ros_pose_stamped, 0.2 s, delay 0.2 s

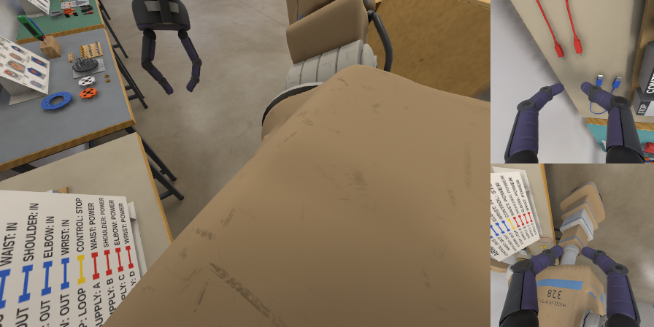R 315 -297 1245, -20 36 -91, -57 -80 -19, 28, tips 0 -23 146, 0 22 146. L 384 625 935, -6 43 -90, -77 -59 -23, 26, tips 0 22 146, 0 -21 147. Base. Head -65 60. Camera 43 -59 1470, 21 -46 -86, -91 -42 0
right_pose: {position: {x: 0.3145, y: -0.2970, z: 1.2449}, orientation: {x: -0.937, y: 0.280, z: 0.151, w: 0.147}}
right_gripper: {position: 0.0285}
right_thumb: {thumb_x: 0.0000, thumb_y: -0.0229, thumb_z: 0.1461}
right_index: {index_x: 0.0000, index_y: 0.0222, index_z: 0.1464}
left_pose: {position: {x: 0.3838, y: 0.6251, z: 0.9351}, orientation: {x: -0.884, y: 0.412, z: 0.119, w: 0.185}}
left_gripper: {position: 0.0260}
left_thumb: {thumb_x: 0.0000, thumb_y: 0.0217, thumb_z: 0.1461}
left_index: {index_x: 0.0000, index_y: -0.0209, index_z: 0.1465}
base: {forward: 0.0000, left: 0.0000, turn_left: 0.000}
head: {pan: -1.134, tilt: 1.040}

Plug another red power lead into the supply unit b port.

right_pose: {position: {x: 0.3144, y: -0.2970, z: 1.2449}, orientation: {x: -0.937, y: 0.279, z: 0.152, w: 0.147}}
right_gripper: {position: 0.0283}
right_thumb: {thumb_x: 0.0000, thumb_y: -0.0228, thumb_z: 0.1461}
left_pose: {position: {x: 0.3838, y: 0.6251, z: 0.9352}, orientation: {x: -0.884, y: 0.413, z: 0.119, w: 0.186}}
left_gripper: {position: 0.0262}
base: {forward: -0.0006, left: 0.0198, turn_left: -0.077}
